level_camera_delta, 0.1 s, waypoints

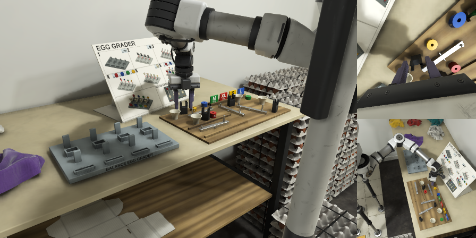R 23 381 1029, 1 100 0, 98 -1 19, 44. Base. Camera 423, 0 39 92, 100 -1 0

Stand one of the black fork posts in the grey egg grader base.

R500499500500500500476 B499501500
